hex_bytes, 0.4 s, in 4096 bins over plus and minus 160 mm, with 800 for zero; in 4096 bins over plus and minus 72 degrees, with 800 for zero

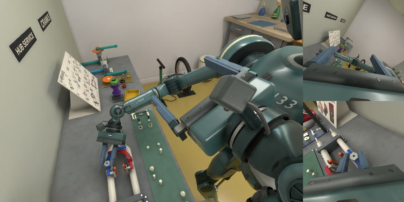R -214 604 356, -18 60 -78, -97 0 22, 29. L 50 160 243, -43 7 90, 82 -38 42, 110. Base. Camera 1518, -3 63 77, 100 5 0

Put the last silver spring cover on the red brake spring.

8577E86FA8497B37BDBB6800800800800800800000800800800
